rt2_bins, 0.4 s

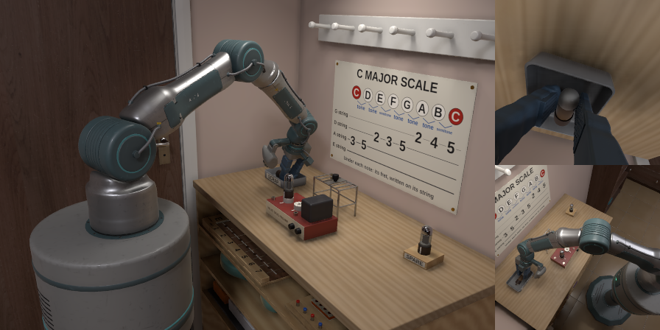R 713 259 891, 5 42 -91, -99 12 0, 26. Base. Camera -268 -921 1483, 54 77 -34, 82 -57 -1

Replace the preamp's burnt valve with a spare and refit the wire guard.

0 128 126 125 128 128 128 190 128 128 128
